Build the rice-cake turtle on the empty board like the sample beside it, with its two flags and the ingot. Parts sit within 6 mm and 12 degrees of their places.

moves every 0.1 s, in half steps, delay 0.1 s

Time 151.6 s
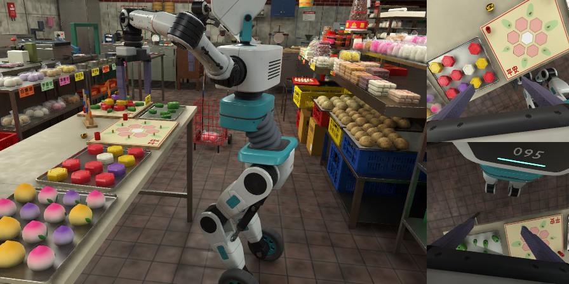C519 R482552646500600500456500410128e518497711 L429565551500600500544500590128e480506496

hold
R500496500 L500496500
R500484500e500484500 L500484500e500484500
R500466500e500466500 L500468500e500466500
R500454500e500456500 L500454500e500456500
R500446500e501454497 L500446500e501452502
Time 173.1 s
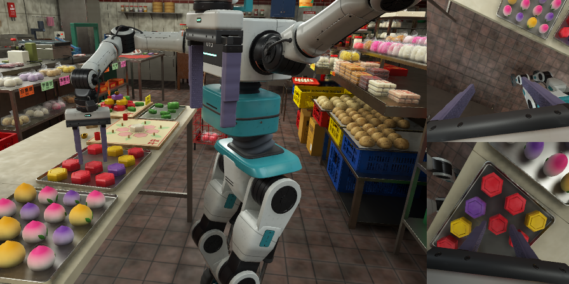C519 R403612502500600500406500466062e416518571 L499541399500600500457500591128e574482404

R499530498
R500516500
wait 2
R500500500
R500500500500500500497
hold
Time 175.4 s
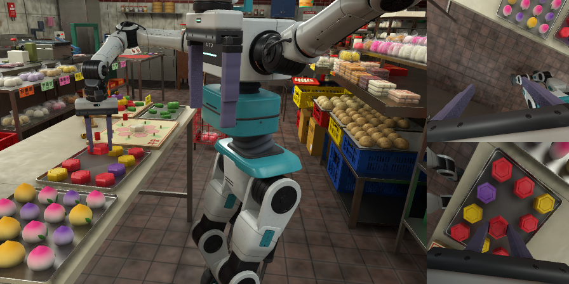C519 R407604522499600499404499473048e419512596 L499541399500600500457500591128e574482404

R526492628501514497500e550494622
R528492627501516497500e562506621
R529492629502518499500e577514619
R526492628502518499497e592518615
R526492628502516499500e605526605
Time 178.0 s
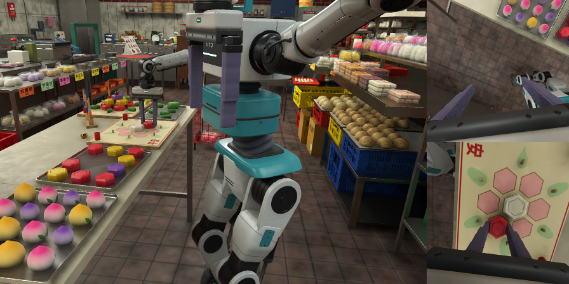C519 R426613617500600500401500512045e492531652 L499541399500600500457500591128e574482404

hold
R500500500500500500517
hold
hold
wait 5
R499474498
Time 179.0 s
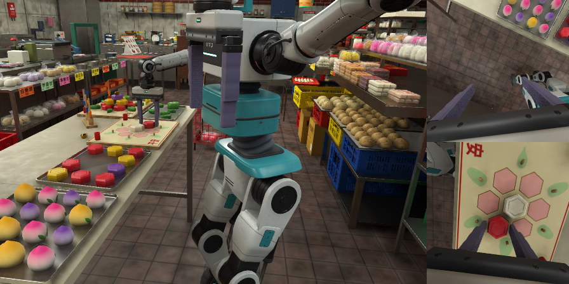C519 R426613617500600500401500512062e492531652 L499541399500600500457500591128e574482404

R495450489500498500500
R479452457500492500500
R463470422502488499500e418488496
R451488399502484499500
R445500391500480500500
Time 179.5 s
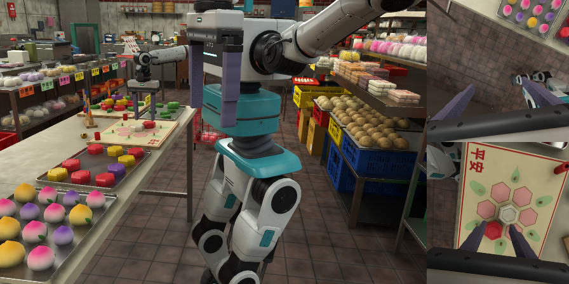C519 R420604605500600500400500505062e476527650 L499541399500600500457500591128e574482404

R445508386500478500500
R445510386498478501500
R445510386498478501500
R445510386498478501500
R445510386498478501500
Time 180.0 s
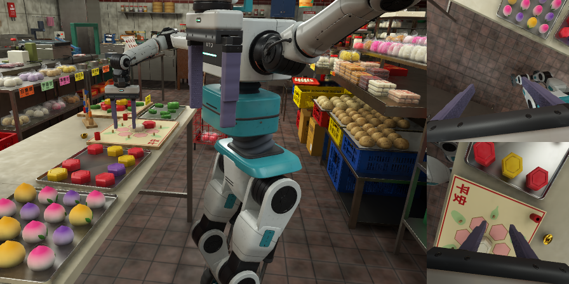C519 R405606575500600501401500485062e441515632 L499541399500600500457500591128e574482404

R447510390498480501500
R451508401498482501500
R457508414498486501500
R466506430498490501500
R474504448498492501500
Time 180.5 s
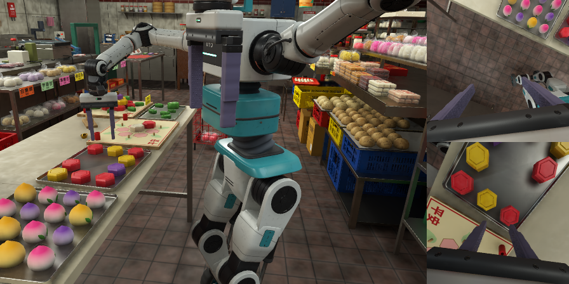C519 R393608548500600501405501469062e423514608 L499541399500600500457500591128e574482404

R486502471
hold
hold
hold
R497518499
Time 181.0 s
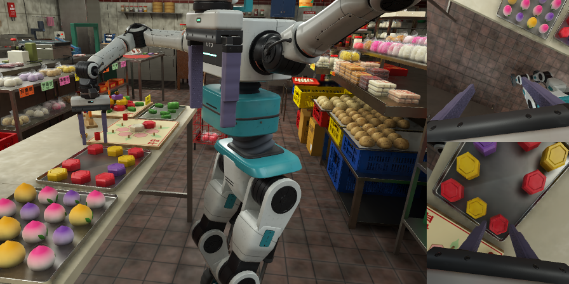C519 R390609542500600500406500466062e422514605 L499541399500600500457500591128e574482404

R497534497
R497538499
R499530498
R500516500
hold
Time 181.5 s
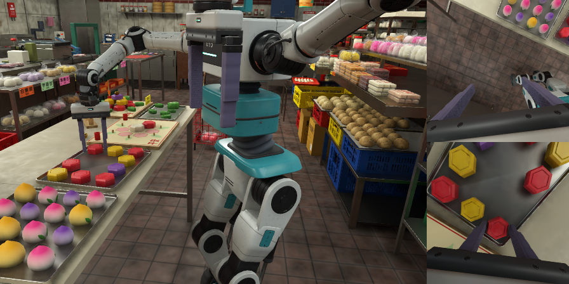C519 R390616542500600500406500466062e421518603 L499541399500600500457500591128e574482404

hold
R500500500500500500497
hold
hold
R500500500500500500497
hold
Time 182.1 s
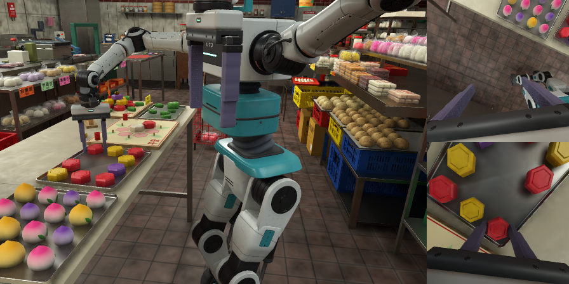C519 R390616542500600500406500466056e421518603 L499541399500600500457500591128e574482404

R500500500500500500497
hold
R500500500500500500497
hold
hold
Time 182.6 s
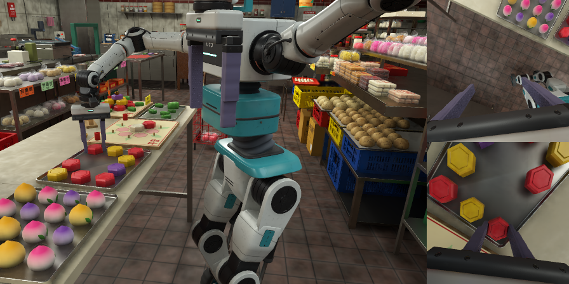C519 R390616542500600500406500466051e421518603 L499541399500600500457500591128e574482404

R500500500500500500497
hold
R500496500
R502470504500498500497
R504446514500496500500
R512442549500490500500
R523454590500482500497e548480588
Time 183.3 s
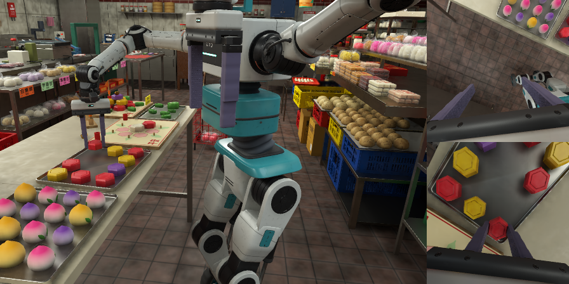C519 R390609544500600500407500464048e424514609 L499541399500600500457500591128e574482404

R531468615500476500500e565492603
R535480624500474500500e579508603
R535486629500470500500
R533486629502468499497
R534486631502468499500
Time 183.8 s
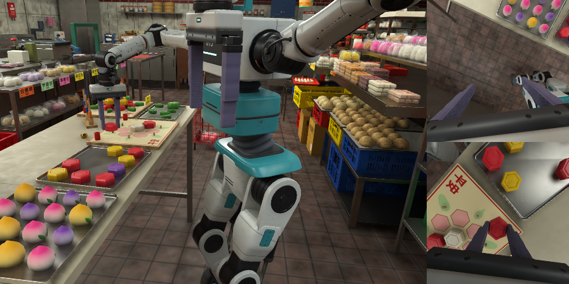C519 R399602577499600499418499443046e447516637 L499541399500600500457500591128e574482404

R533488629502470499500
R533490625502472499500e605538549
R530494617502474499500e595538535
R525506600502480499500e574532521
R519518581502486499500
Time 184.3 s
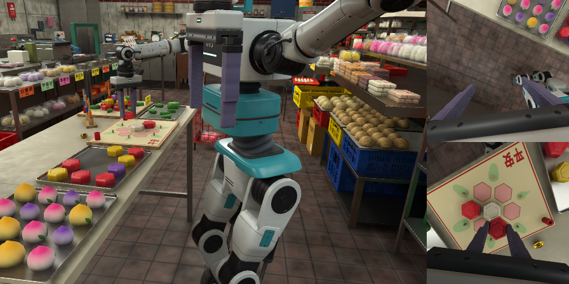C519 R408599610499600499436498423045e474526650 L499541399500600500458500591128e574482404

R511530547502492499500
R505536517
R499524503
hold
hold
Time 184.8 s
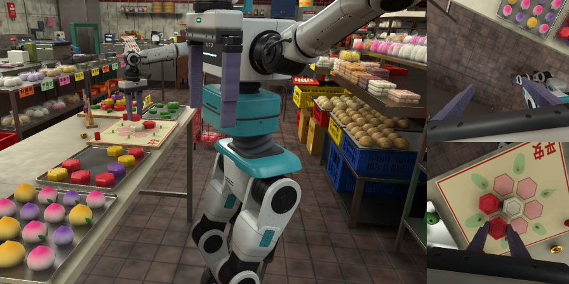C519 R410606618500600500440499420045e477526650 L499541399500600500457500591128e574482404

hold
R501518502
R501534502
R500534500
R500524500
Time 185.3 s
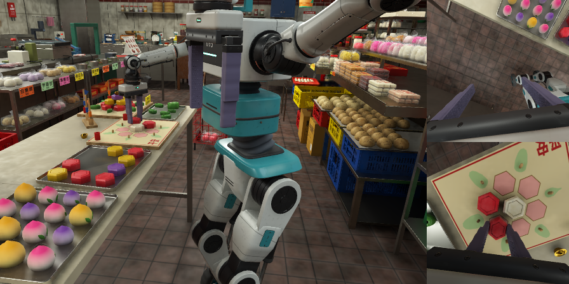C519 R410611619500600500440500420045e476526650 L499541399500600500457500591128e574482404

R500512500
hold
hold
hold
R500500500500500500517
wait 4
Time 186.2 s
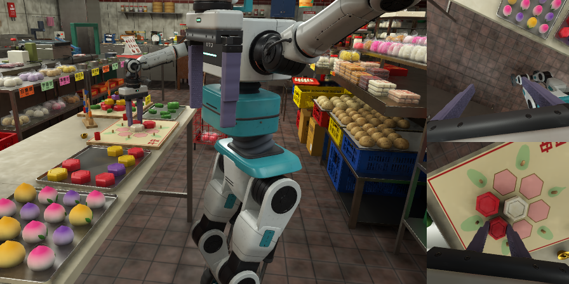C519 R410613619500600500440500420048e475525650 L499541399500600500457500591128e574482404

hold
hold
hold
R498470496500498500500e507506501
R496446486e504508500
R489450448500494500500e473494494
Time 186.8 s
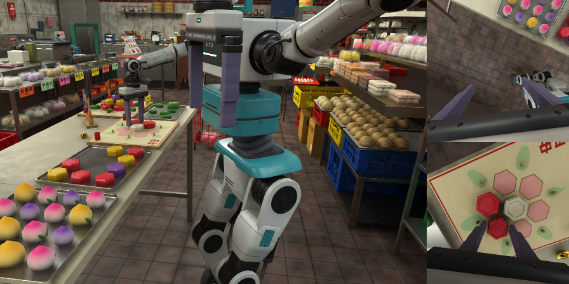C519 R410609618499600500441499419062e476526650 L499541399500600500457500591128e574482404

R479470409500492500500e434480482
R470488384502488499500e407470470
R470500374500486500500
R469506372500486500500
R469508372499484498500
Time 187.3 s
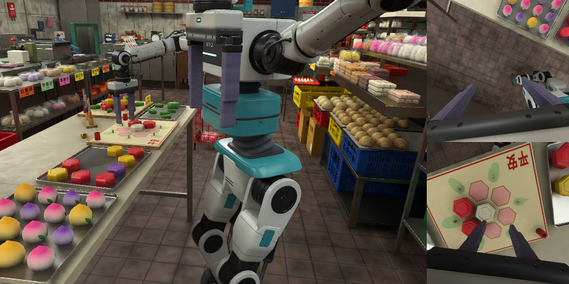C519 R403603591499600501449500414062e452518641 L499541399500600500457500591128e574482404

R469508372497482499500
R469508372498482501500
R469508372498482501500e413482398
R469506370498482501500e423486391
R469506370498482501500e438490390
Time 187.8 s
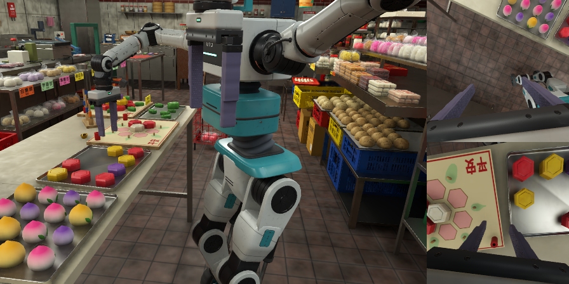C519 R395606556500600501464501407062e426512614 L499541399500600500457500591128e574482404

R469508372498484501500
R468506373498484501500
R469506376498484501500
R472506388499488503500
R476506402499490503500
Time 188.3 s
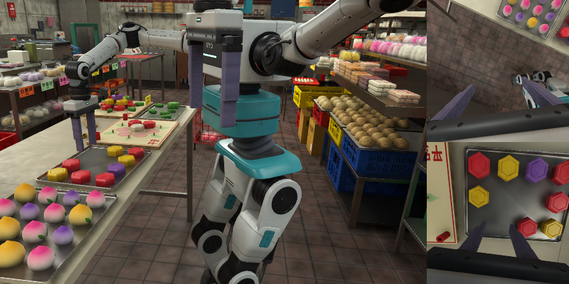C519 R387608521501600501478501402062e416515582 L499541399500600500457500591128e574482404

R480504422498492501500
R484502442
R491502469499498503500
hold
R498500501
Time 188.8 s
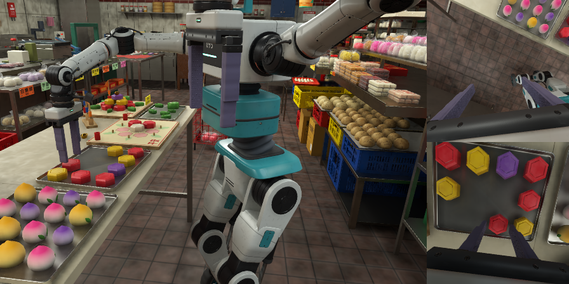C519 R383609505500600500483500402062e416518568 L499541399500600500457500591128e574482404

hold
R500502500
R498518501
R498534501
R500538500
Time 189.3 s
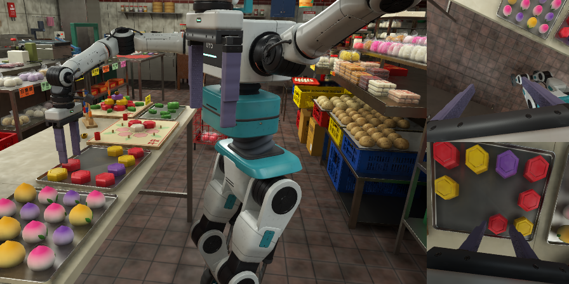C519 R383611505499600500483500402062e416520568 L499541399500600500457500591128e574483404

R500530500
R500518500
hold
hold
hold
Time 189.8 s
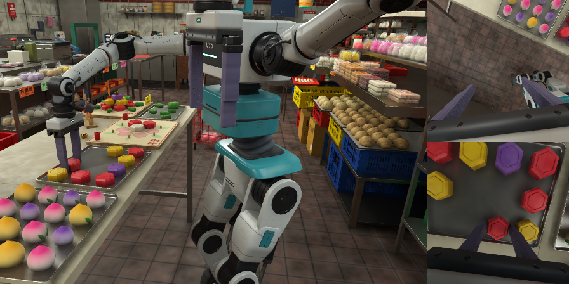C519 R383617505499600500483500402062e416522567 L499541399500600500457500591128e574483404

R500498500499500498497
hold
R501500502500500500500
hold
R500500500500500500497
hold
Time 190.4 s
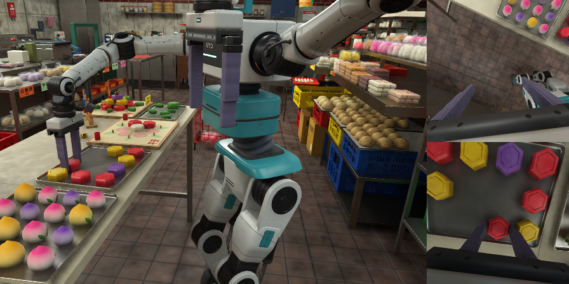C519 R383616505500600500483500402056e416522568 L499541399500600500457500591128e574483404

R500500500500500500497
hold
R500500500500500500497
hold
R501484502
R502456504
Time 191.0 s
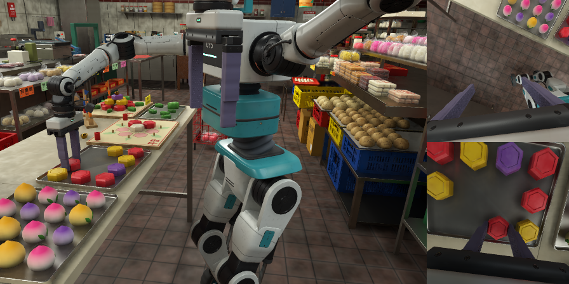C519 R383616505500600500483500402052e416522568 L499541399500600500457500591128e574483404

R514442527500504500497e498456542
R535450568500508500500e501450584
R550466598500512500500
R559480614501514497500
R561484618501516497497
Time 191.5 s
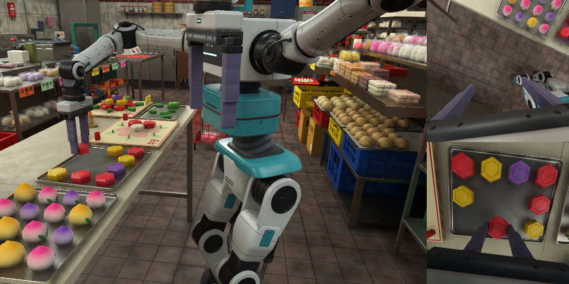C519 R391604521499600499476499403050e417511591 L499541399500600500457500591128e574482404

R564490620501518497500
R566492620502518499500
R565492622502518499500
R564490620501520497497
R564490620501520497500
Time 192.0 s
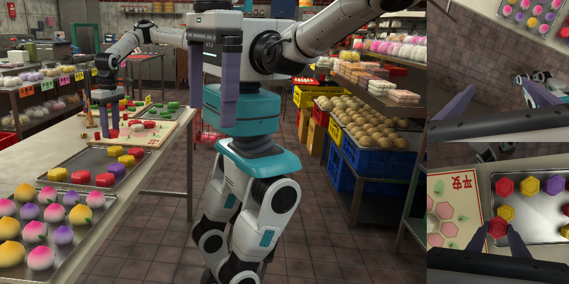C519 R408601553499600499461499408048e434512625 L499541399500600500457500591128e574482404

R562492621501518497500
R562492621501518497500
R561492618502518499500
R559496614502514499500e650562556
R555506603504512498497e639560535
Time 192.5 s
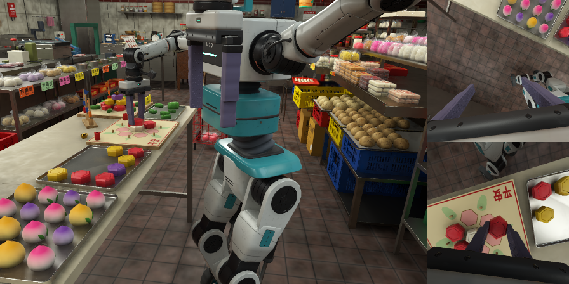C519 R424599585499600499445498416046e471526649 L499541399500600500457500591128e574482404

R544518583503510497500e609542517
R529528559e573518508
R515534531502502499500
R505530511
hold
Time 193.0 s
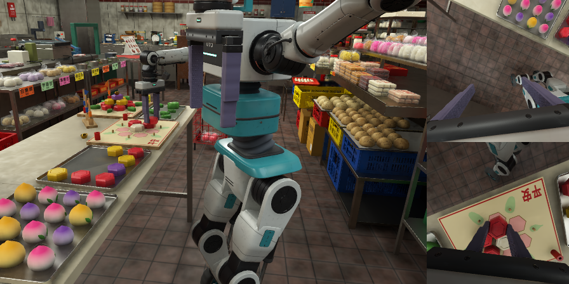C519 R433605601500600499441499420046e489531651 L499541399500600500457500591128e574482404

hold
hold
hold
hold
R499520498
R499536498
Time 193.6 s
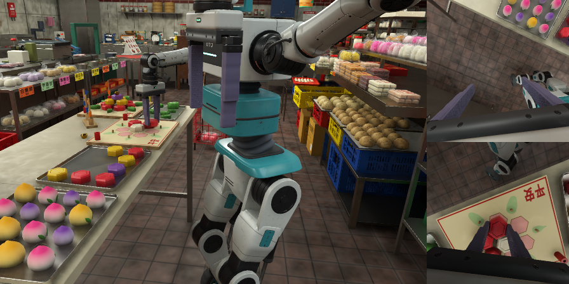C519 R433607601500600500441500419045e488531651 L499541399500600500457500591128e574482404

R500536500
R501524502
R501512502
hold
hold
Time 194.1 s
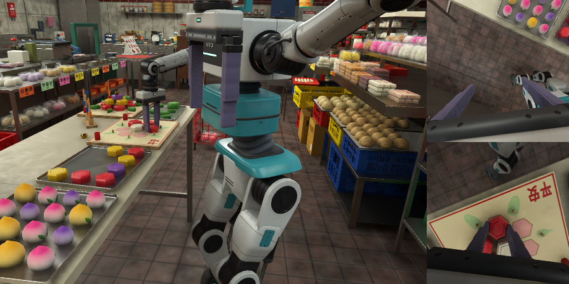C519 R433613601500600500441500419045e486530651 L499541399500600500457500591128e574482404

R500502500500502500517
hold
R500502500500500500500
hold
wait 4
R499472498
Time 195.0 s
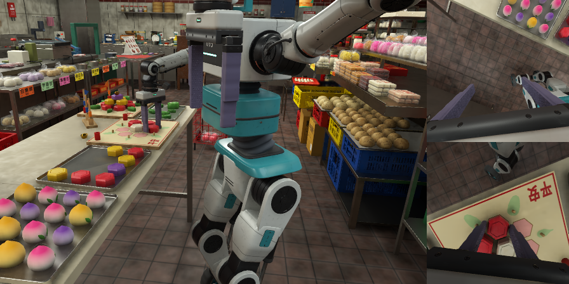C519 R433613601500600500440500420062e486530651 L499541399500600500457500591128e574482404

R497448488500502500500
R488450455500506500500
R476466417500510500500
R468484394500512500500
R468498383499514498500
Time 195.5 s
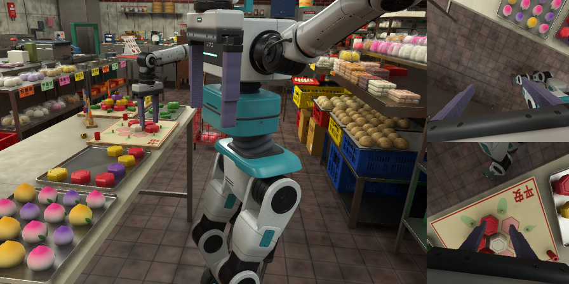C519 R429603589500600500436500423062e468524648 L499541399500600500457500591128e574482404

R466504380499516498500
R465508378500518500500
R465508378498520501500
R465506378498520501500
R465506378498520501500
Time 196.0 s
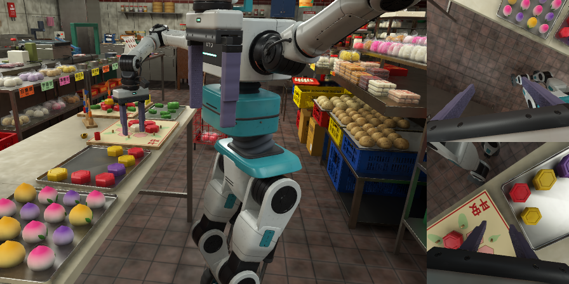C519 R420604556500600501424501435062e432513622 L499541399500600500457500591128e574482404

R464508379498520501500
R464508379496520502500
R464506379496520502500
R464506379498520501500
R464506379498518501500
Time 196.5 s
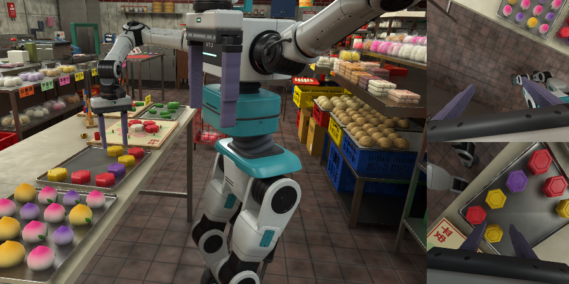C519 R411606523500600500413500450062e417513589 L499541399500600500457500591128e574482404

R464506380498516501500
R464506385498516501500e497514386
R467506397499514503500
R471504410499510503500
R475504430496508502500
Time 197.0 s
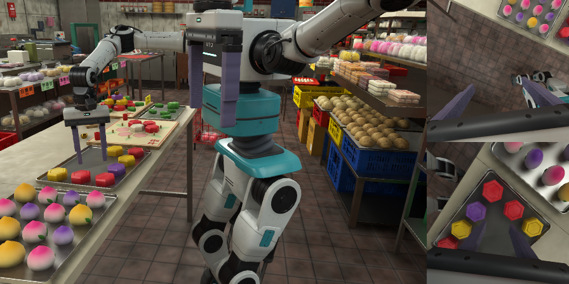C519 R403608492501600501407501463062e417518560 L499541399500600500457500591128e574482404

R480504448498506501500
R487502471
hold
R498500501
hold
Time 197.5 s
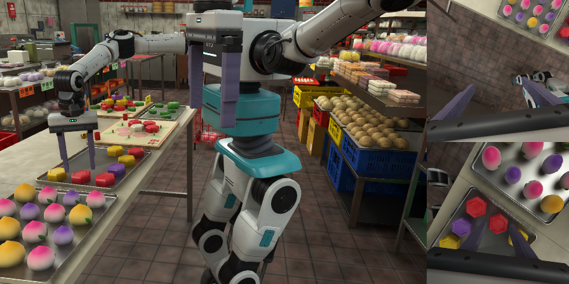C519 R400608483501600500406501466062e419520552 L499541399500600500457500591128e574482404

hold
hold
R498518501
R498536501498498501500
R500540500
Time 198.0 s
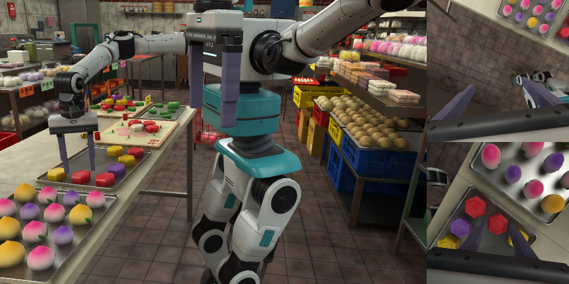C519 R399612483500600500406500466062e419522552 L499541399500600500457500591128e574482404

R499530498
R499518498
R500506500
hold
hold
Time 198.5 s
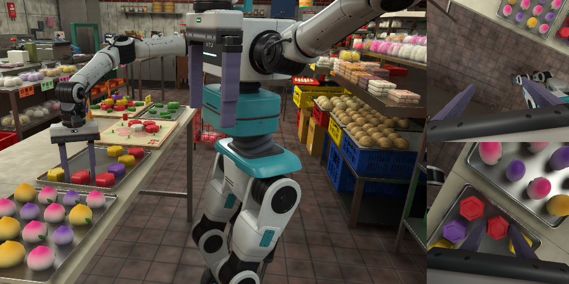C519 R399617483500600499406500465062e419524551 L499541399500600500457500591128e574482404

R500500500501500502497
hold
R500500500500500500500
R500500500500500500497
hold
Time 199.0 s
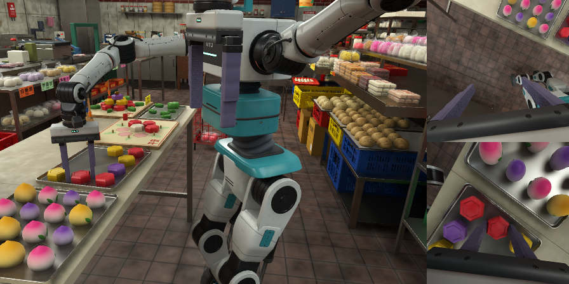C519 R399616483499600500406499465056e419524551 L499541399500600500457500591128e574482404

R500500500500500500497
hold
R500500500500500500497
hold
hold
R500494500500500500497
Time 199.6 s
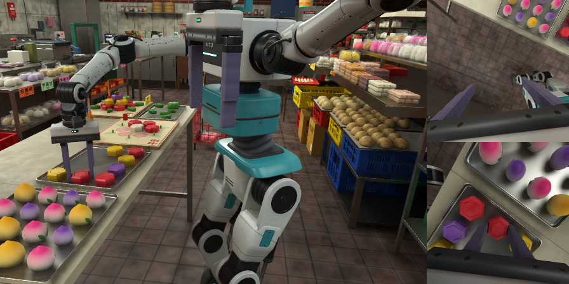C519 R399617483499600500406499465052e419524551 L499541399500600500457500591128e574482404

R500470504500502500500
R499446513500506500500
R500444552499516498497
R500456593499528498500
R500472622500536500500
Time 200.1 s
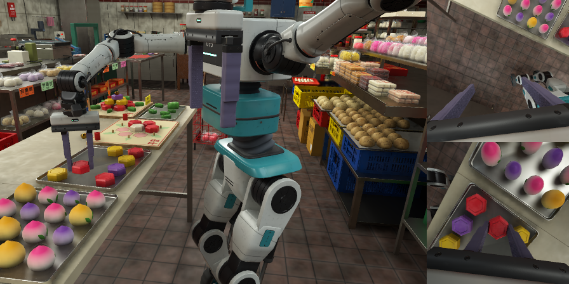C519 R399607491499600499404499473048e416516564 L499541399500600500457500591128e574482404

R502484632502542499497e498470623
R501490636501548497500e509476622
R501492636501550497500e519482622
R501492636501552497500
R501492636502556499497
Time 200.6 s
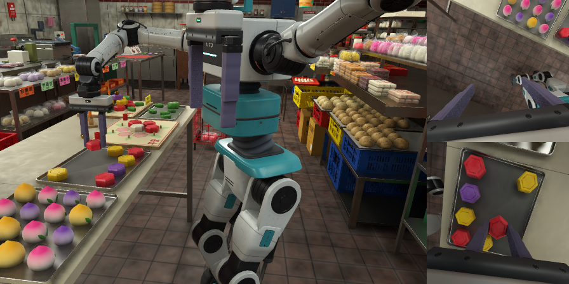C519 R399602526499600499401499515046e420511599 L499541399500600500457500591128e574482404

R501492636502556499500
R501492634502554499500
R501492634501554497500
R500492633501554497500
R500490633502552499500
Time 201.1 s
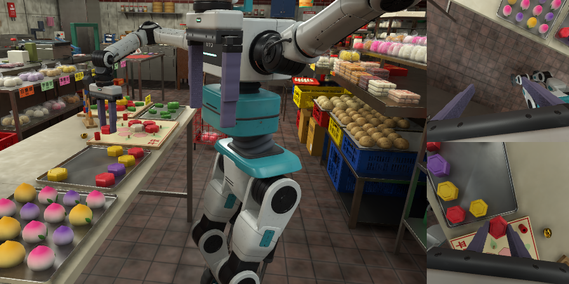C519 R399600563500600499422500563045e438514629 L499541399500600500457500591128e574482404

R500492633502548499500
R500494628502542499500
R501498619502536499500
R499510600503528501500
R501524578503522501500
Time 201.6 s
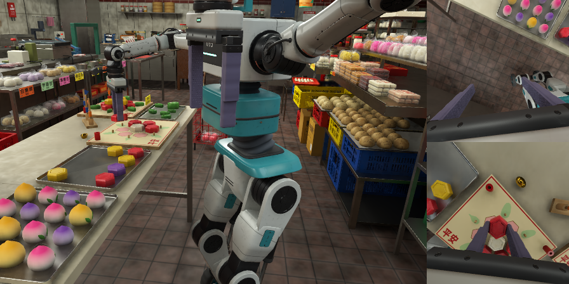C519 R399599597500600499453501588045e459520645 L499541399500600500457500591128e574482404

R499532544502512499500
R498534516500506500500
R498522501
hold
hold
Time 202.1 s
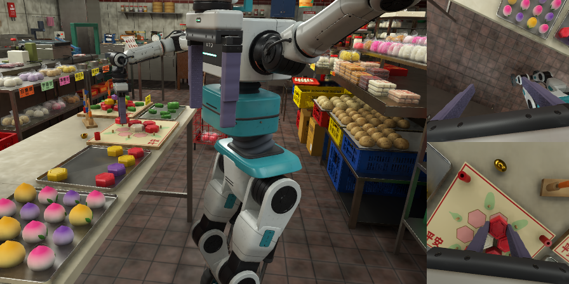C519 R399606605500600499461500592045e461521645 L499541399500600500457500591128e574482404

R500498500
hold
hold
R497518499
R497536499
R498536501
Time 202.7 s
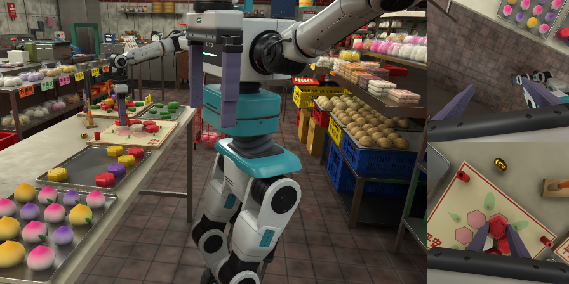C519 R399610605500600500461500592045e459521645 L499541399500600500457500591128e574482404

R500526500
R500512500
R500504500
hold
hold
R500500500500500500517
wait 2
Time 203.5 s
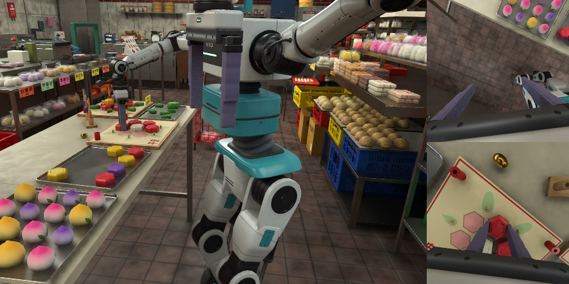C519 R399613605500600500461500592045e458521644 L499541399500600500457500591128e574482404

hold
hold
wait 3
R500474500500500500497
R503452492500498500500
R517454463500492500500
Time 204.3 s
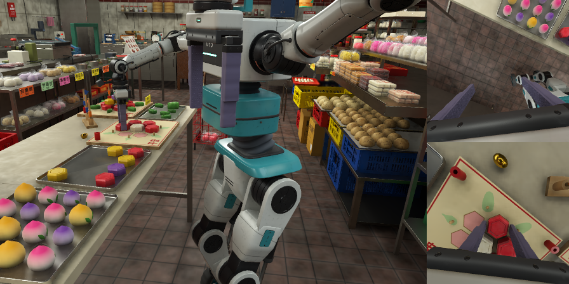C519 R399609605499600500461500592062e460521645 L499541399500600500457500591128e574482404

R531468430502488499500
R538484406502484499500
R544500394499480498500
R547508391499478498500e445488467
R548510393499476498500e436482458 Le500500500
